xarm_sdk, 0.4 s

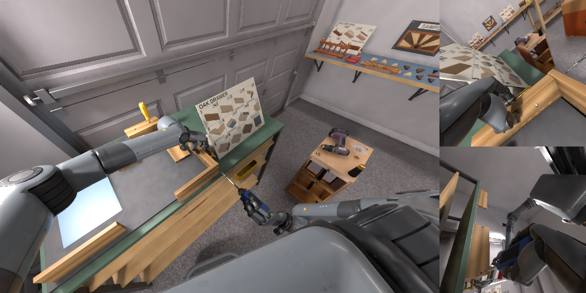R 293 -217 41, 93 36 8, -34 75 57, 36, tips 17 20 123, 26 71 125, 6 75 125, -14 68 121. L 595 -91 74, -1 1 -100, -31 95 1, 11, tips 16 -34 123, 25 -62 124, 6 -61 125, -14 -60 121. Base. Camera 125 -27 634, 62 -22 -75, -33 -94 0
right.set_servo_cartesian([293.4, -217.0, 41.4, 81.9, 54.6, 104.4])
right.set_gripper_position(322)
right.move_thumb(16.9, 20.1, 123.3)
right.move_index(25.7, 70.9, 124.7)
right.move_middle(5.6, 75.0, 124.6)
right.move_ring(-14.5, 68.0, 121.2)
left.set_servo_cartesian([595.2, -91.4, 74.2, 179.5, -0.6, -161.9])
left.set_gripper_position(100)
left.move_thumb(16.5, -33.5, 123.0)
left.move_index(24.8, -61.6, 124.1)
left.move_middle(5.6, -61.0, 124.5)
left.move_ring(-13.7, -60.1, 121.1)
base.move(0.0, 0.0, 0.0)

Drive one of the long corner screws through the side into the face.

right.set_servo_cartesian([296.3, -214.9, 42.3, 81.9, 54.6, 104.4])
right.set_gripper_position(192)
right.move_thumb(22.1, 64.1, 106.3)
right.move_index(23.7, 42.7, 114.6)
right.move_middle(4.6, 57.0, 118.4)
right.move_ring(-16.4, 67.6, 121.4)
left.set_servo_cartesian([594.9, -92.4, 75.0, 179.4, -0.6, -161.9])
left.set_gripper_position(0)
left.move_thumb(22.2, -74.6, 101.0)
left.move_index(22.9, -35.9, 111.3)
left.move_middle(5.6, -47.2, 117.7)
left.move_ring(-13.7, -53.9, 118.9)
base.move(0.1, 0.0, 0.0)
